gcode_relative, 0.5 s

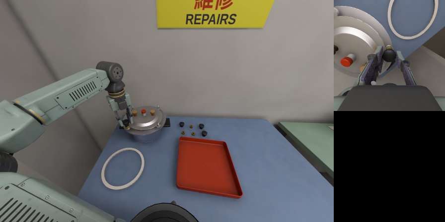R 663 184 179, 0 0 -100, -59 81 0, 32. Base. Camera 242 -4 561, 79 -4 -61, -5 -100 0

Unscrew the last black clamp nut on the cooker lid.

G91 G1 X-0.8 Y0.5 Z0.2 A0.1 B0.1 C59.4 S22.6
